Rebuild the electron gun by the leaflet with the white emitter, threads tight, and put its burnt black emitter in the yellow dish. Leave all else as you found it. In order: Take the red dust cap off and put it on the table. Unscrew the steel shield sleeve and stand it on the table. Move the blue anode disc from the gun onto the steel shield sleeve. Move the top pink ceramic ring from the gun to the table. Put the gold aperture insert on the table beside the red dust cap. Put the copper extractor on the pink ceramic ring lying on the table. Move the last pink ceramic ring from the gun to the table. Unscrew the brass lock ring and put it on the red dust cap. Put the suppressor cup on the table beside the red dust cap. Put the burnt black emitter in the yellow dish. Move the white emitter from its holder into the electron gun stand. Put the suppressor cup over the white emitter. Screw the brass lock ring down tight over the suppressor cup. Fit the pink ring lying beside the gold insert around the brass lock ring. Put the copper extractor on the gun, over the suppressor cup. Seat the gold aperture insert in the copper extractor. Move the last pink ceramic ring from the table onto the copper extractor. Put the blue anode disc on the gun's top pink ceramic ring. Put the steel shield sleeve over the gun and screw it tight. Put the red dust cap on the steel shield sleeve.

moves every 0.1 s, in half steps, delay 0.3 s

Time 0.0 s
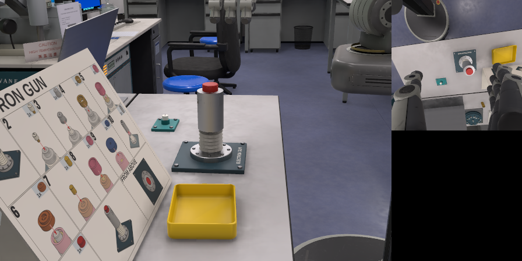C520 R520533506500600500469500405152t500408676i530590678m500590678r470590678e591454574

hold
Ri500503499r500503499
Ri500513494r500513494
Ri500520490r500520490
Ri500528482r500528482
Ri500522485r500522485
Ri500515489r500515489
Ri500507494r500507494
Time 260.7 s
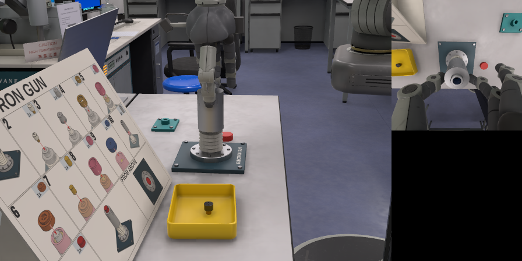C520 R504574494500600500517500599047t500464675i530595676m500534678r470595676e577467549

R502468502t500494500i500508496m500506500r500508496
R502450500500498500500t500494500i500517491r500518490
R502438502500490500500t500496500i500523486r500520488
R505442509500458498500i500519487r500519488
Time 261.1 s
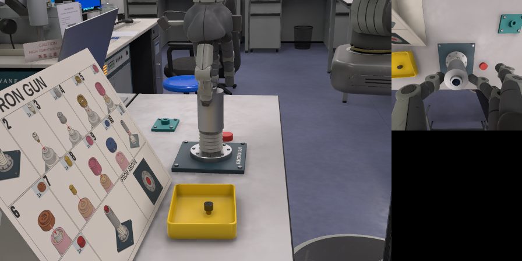C520 R502572495500600500519500598053t500460676i530595676m500537678r470595676e577467550

R507454517500424498500i500510492r500512492
R506468523500410500500i500507494r500508494
R506480523500406500500i500505496r500504497
R508488522500404500500
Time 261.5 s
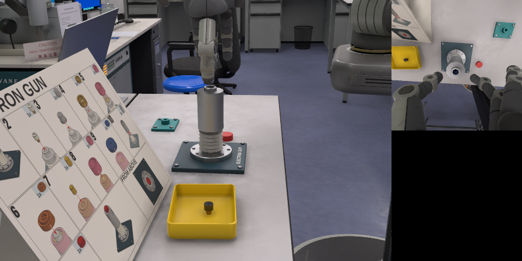C520 R503560496500600500504500600063t500455676i530617664m500542678r470616664e579464553

R508492522500404500500
R508494522500406498500i500501499r500502498
R508496522502406498500
R506498521502406500500
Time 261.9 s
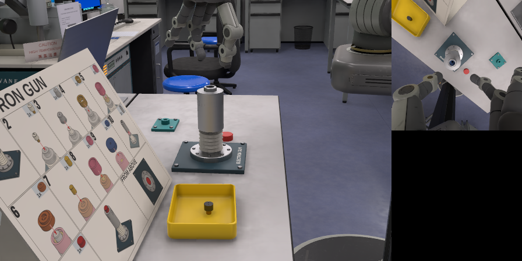C520 R505555501499600500437500578063t500455676i530624658m500542678r470623658e581461559

R508500522500404500500
R508504524500404500500
R506504523500406500500
R508506522500406498500
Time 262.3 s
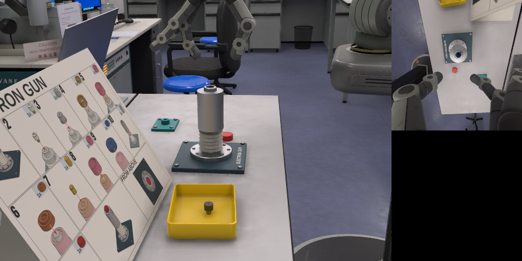C520 R506554505500600500401500515063t500455676i530623658m500542678r470623659e582459564

R508510522500406498500
R506512523500404500500
R506514523500404500500
R508516522500406500500
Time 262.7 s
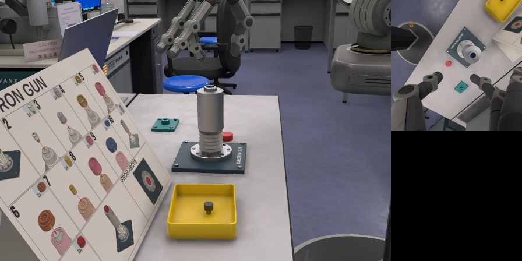C520 R508555510500600500417500444063t500455676i530623658m500542678r470623659e583458569

R508520522500406500500
R508524522502406500500
R508530522502404500500
R508538522500404500500
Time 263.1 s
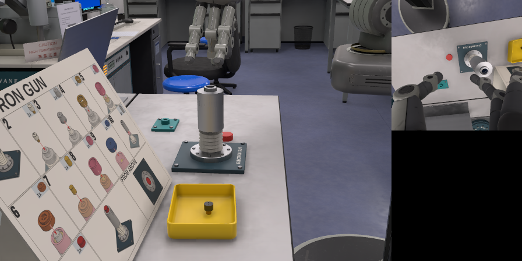C520 R510559515500600500477500403063t500455676i530623658m500542678r470623659e583457573

R506548521500408500500
R504564521500416500500
R505578517500430500500
R505578509500458500500
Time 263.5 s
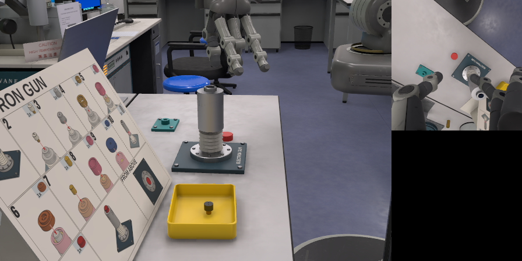C520 R512565520500600500549500413063t500455676i530623658m500542678r470623659e583457576

R502572502500484500500
R502574500
R500576502
R500560502
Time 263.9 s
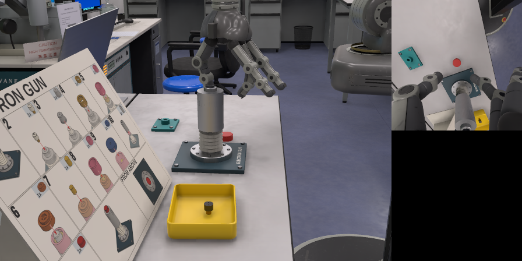C520 R513581524500600500586500449063t500455676i530623658m500542678r470623659e576460578

R502540500
R502520500
hold
hold
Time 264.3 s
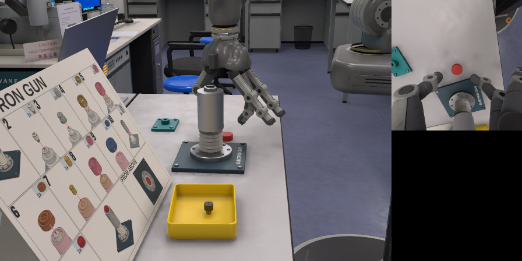C520 R513597524501600500587500450063t500455676i530623658m500542678r470623659e567465576

hold
R500516500t500508500m500495500r500502498
R500532500t500510500
R500532500t500505500
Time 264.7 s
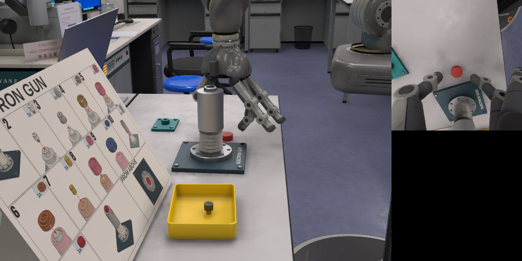C520 R513600524500600500587500450063t500455676i530623658m500542678r470623659e566466576

R500522498t500505500m500495500
R502510500t500503500m500495500
Rt500501500m500499500
R500500502t500506499i500500499m500491498r500501499
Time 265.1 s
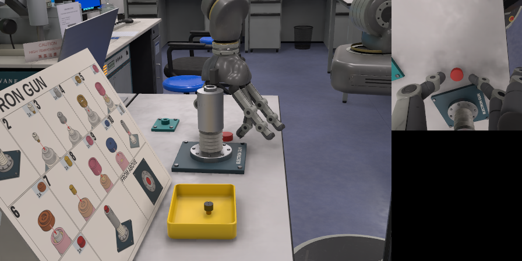C520 R513605524500600500587500450052t500462676i530623658m500538678r470622659e563468575

Rt500501500i500502498m500498500r500503497
Rt500505499i500501499m500492499r500502498
R500500500t500499500i500503497m500502501r500504496
Ri500505496r500505496
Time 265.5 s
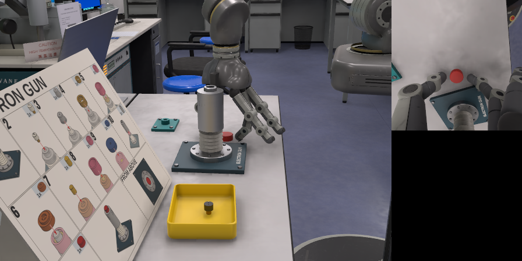C520 R513606524500600500587500450046t500464676i530623659m500534678r470622660e562468574

R500502500t500498501
Ri500504496r500503497
Ri500501499
hold
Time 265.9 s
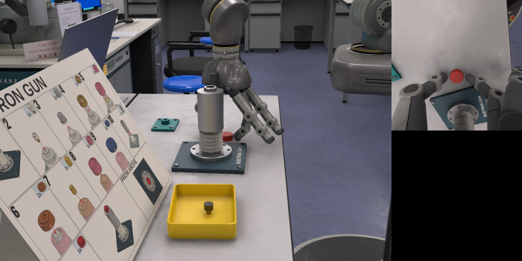C520 R513606524500600500587500450042t500466675i530623659m500531678r470623658e562469574

hold
Rt500505500m500495500
hold
Rt500505500
Rt500505500m500495500
Rt500505500m500495500
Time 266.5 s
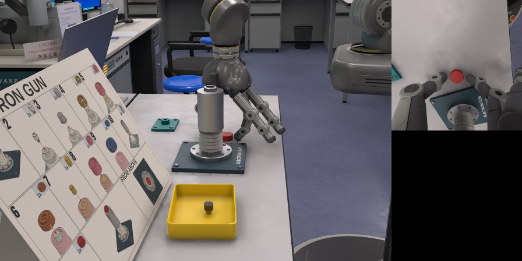C520 R513607524500600500587500450040t500467676i530625657m500530678r470625657e562469574

Rt500505500
Rt500501500m500499500
Rt500504499i500497503m500494498r500497503
Rt500505498i500493506m500491497r500493506
Ri500493506
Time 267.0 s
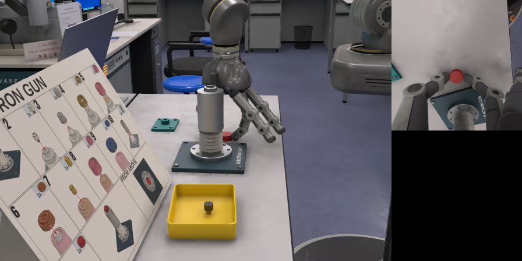C520 R513606524500600500587500450030t500472676i530625657m500525678r470625657e562469574

R500492500t500507498i500492506m500491497r500492506
R500476500i500492506r500492506
R499452496i500492506r500492506
R498428489i500492505r500492505
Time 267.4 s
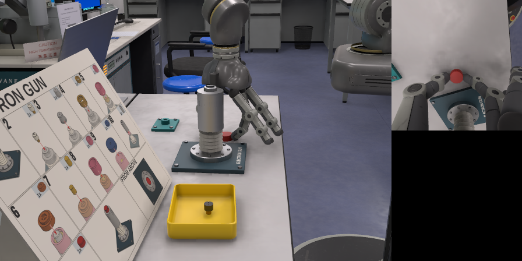C520 R513606524500600500587500450029t500472676i530619662m500524678r470619662e562469574

R495412481i500492505r500492505
R490406474i500492505r500492505
R488406465i500492505r500492505
R485408459r500492504
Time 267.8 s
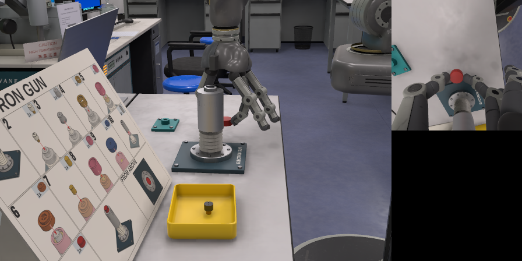C520 R512594522500600500587500450028t500473676i530609669m500524678r470609669e567465576

R484412453e511494482
R483416448
R480420442r500496501
R477428435
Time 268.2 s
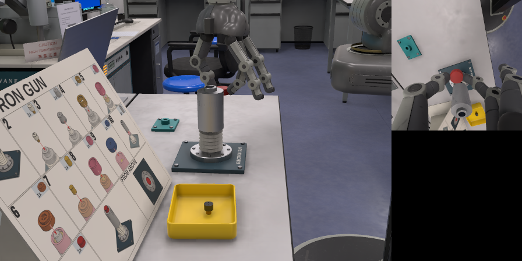C520 R510573514500600500587500450028t500473676i530600674m500524678r470599674e574461576

R477460437
R481508446
R486538463
R495540485
